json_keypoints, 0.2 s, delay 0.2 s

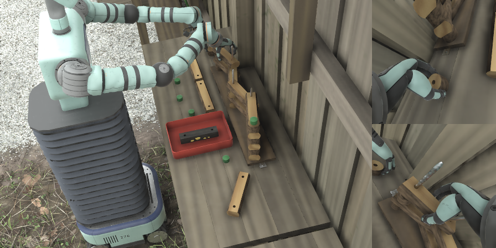R 644 43 123, 1 1 -100, 95 30 1, 45, tips 13 10 105, 21 67 105, 5 67 105. L 624 233 18, 0 0 -100, -82 58 0, 33, tips 13 -12 104, 21 -58 106, 5 -57 105. Base. Camera 285 -1520 1372, 6 70 -72, 97 -20 -11
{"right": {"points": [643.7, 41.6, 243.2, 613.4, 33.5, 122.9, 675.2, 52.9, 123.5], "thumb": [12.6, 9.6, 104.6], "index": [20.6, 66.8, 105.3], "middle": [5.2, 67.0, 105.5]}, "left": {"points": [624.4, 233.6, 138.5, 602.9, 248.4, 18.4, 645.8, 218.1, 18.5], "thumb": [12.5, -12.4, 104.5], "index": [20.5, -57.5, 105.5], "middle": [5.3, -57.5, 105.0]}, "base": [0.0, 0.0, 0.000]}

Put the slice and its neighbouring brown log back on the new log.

{"right": {"points": [644.2, 42.1, 282.0, 603.7, 30.7, 161.6, 685.9, 56.6, 162.4], "thumb": [12.6, 0.0, 104.6], "index": [20.6, 78.1, 105.3], "middle": [5.2, 78.3, 105.5]}, "left": {"points": [624.4, 233.7, 138.4, 609.0, 244.3, 18.4, 639.7, 222.6, 18.4], "thumb": [14.5, -35.4, 100.5], "index": [19.0, -47.9, 102.9], "middle": [4.8, -46.2, 100.7]}, "base": [0.1, 0.1, 0.000]}
